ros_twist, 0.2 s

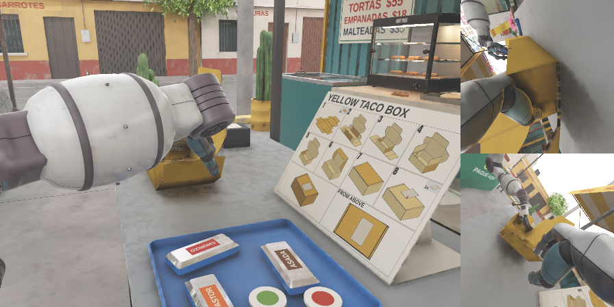R 687 -299 134, 38 37 -85, 0 92 40, 46, tips 21 25 153, 30 91 154, 6 92 154. L 708 123 57, 93 0 -36, 0 100 1, 0, tips 20 -48 152, 28 -65 155, 6 -65 154. Base. Camera 465 -1042 374, 33 90 -28, 94 -35 0

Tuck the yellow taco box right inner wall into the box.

right_twist: {linear: {x: 0.039, y: 0.014, z: -0.148}, angular: {x: 0.21, y: -0.19, z: 0.00}}
right_gripper: {position: 0.051}
right_thumb: {thumb_x: -0.001, thumb_y: -0.009, thumb_z: 0.000}
right_index: {index_x: 0.000, index_y: 0.010, index_z: 0.000}
right_middle: {middle_x: 0.000, middle_y: 0.010, middle_z: 0.000}
left_twist: {linear: {x: 0.000, y: 0.000, z: 0.000}, angular: {x: 0.00, y: 0.00, z: 0.00}}
left_gripper: {position: 0.000}
left_thumb: {thumb_x: 0.000, thumb_y: 0.000, thumb_z: 0.000}
left_index: {index_x: 0.000, index_y: 0.000, index_z: 0.000}
left_middle: {middle_x: 0.000, middle_y: 0.000, middle_z: 0.000}
cmd_vel: {linear: {x: 0.000, y: 0.000}, angular: {z: 0.00}}
